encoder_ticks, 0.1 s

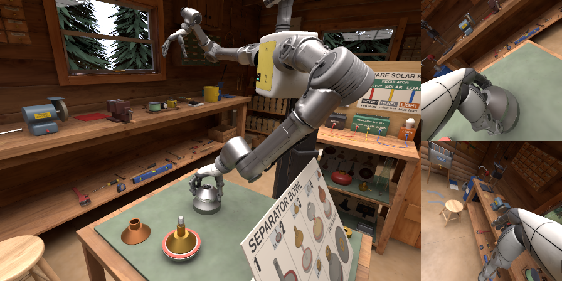R joints 63 74 -20 109 -105 99 -139, 565 -300 569, 1 0 -100, 100 0 1, 104, tips 9 -10 133, 25 112 135, 7 113 135, -11 113 131. L joints 25 81 -81 102 -44 -2 108, 435 381 65, 1 -1 -100, -80 60 -1, 81, tips 11 -3 134, 25 -99 136, 7 -102 135, -11 -97 131. Torso joints 883. Base. Camera 521 1078 525, -12 -94 -33, -99 12 2
2759,2885,1819,3284,849,3177,465,104,9,-10,133,25,112,135,7,113,135,-11,113,131,2329,2973,1124,3208,1547,2025,3281,81,11,-3,134,25,-99,136,7,-102,135,-11,-97,131,883,0,0,2048

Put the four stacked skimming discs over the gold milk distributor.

2759,2885,1819,3284,849,3178,466,104,9,-10,133,25,112,135,7,113,135,-11,113,131,2332,2975,1121,3210,1548,2024,3282,66,11,-17,135,25,-90,136,6,-94,135,-11,-95,132,883,0,0,2048
